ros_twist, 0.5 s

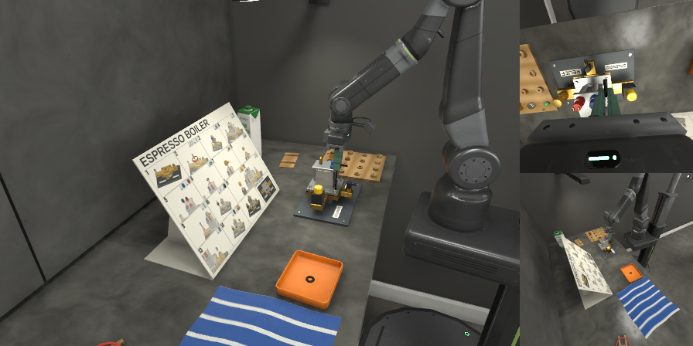R 406 29 157, 1 0 -100, -9 100 0, 4. Base. Camera 86 998 664, 47 -75 -46, -86 -51 -4

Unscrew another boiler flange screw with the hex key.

twist: {linear: {x: 0.001, y: 0.001, z: 0.007}, angular: {x: 0.01, y: 0.00, z: -1.89}}
gripper: {position: 0.000}
cmd_vel: {linear: {x: 0.000, y: 0.000}, angular: {z: 0.000}}
